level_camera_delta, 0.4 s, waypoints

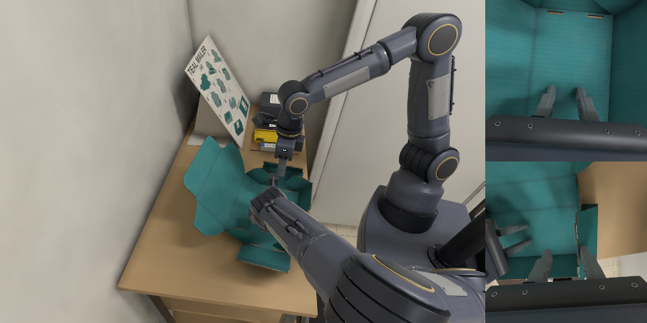R 119 546 538, -2 100 -5, 26 5 96, 45. L 84 662 428, 11 90 42, 97 1 -26, 32. Base. Camera 680, 0 70 72, 100 0 0

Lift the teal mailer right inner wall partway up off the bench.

R491507468500500500499 L500513499499500500500 B500500500
